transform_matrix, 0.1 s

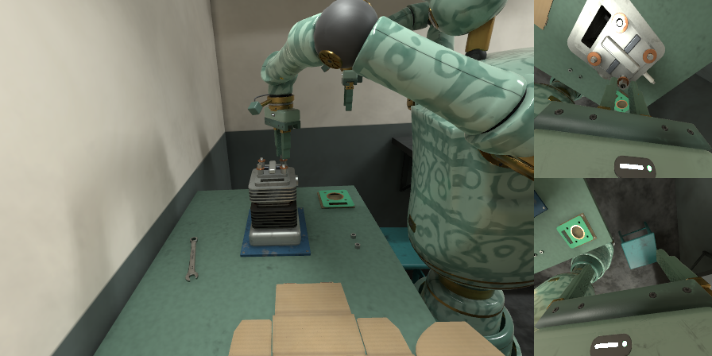R 301 -411 297, 0 0 -100, 0 -100 0, 110. L 491 -45 228, -1 0 -100, 61 -79 0, 21. Base. Camera 380 678 458, 20 -90 -38, -98 -19 -6
right matrix: 1.000 0.000 0.001 0.301 0.000 -1.000 -0.001 -0.411 0.001 0.001 -1.000 0.297; gripper: 0.110
left matrix: 0.789 0.615 -0.006 0.491 0.615 -0.789 -0.003 -0.045 -0.007 -0.002 -1.000 0.228; gripper: 0.021
base: 0.000 0.000 0.000

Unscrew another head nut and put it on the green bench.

right matrix: 1.000 0.000 0.001 0.301 0.000 -1.000 -0.001 -0.412 0.001 0.001 -1.000 0.297
left matrix: 0.985 0.173 -0.007 0.492 0.173 -0.985 -0.003 -0.045 -0.007 0.002 -1.000 0.228
